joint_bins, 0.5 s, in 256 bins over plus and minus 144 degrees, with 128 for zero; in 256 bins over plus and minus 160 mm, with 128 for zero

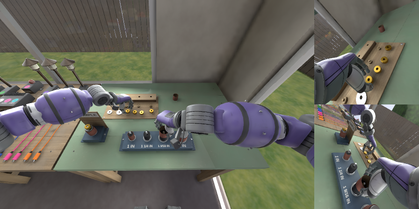R joints 80 46 -81 135 36 -69 50, 376 -31 105, 0 0 -100, 77 64 1, 36, tips 15 22 124, 24 73 125, 7 73 125, -11 44 55. L joints 83 50 -82 92 59 -40 19, 556 180 33, 0 0 -100, -87 50 0, 32, tips 15 -23 125, 24 -70 125, 6 -70 125, -10 -40 66. Torso joints 463. Base. Head 0 48. Camera 150 0 528, 67 0 -74, 0 -100 0

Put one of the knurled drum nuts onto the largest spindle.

127 128 127 127 126 129 128 58 128 128 128 128 128 128 128 128 128 128 128 128 127 128 128 127 128 129 128 86 128 128 128 128 128 128 128 128 128 128 128 128 128 128 128 128 128 128
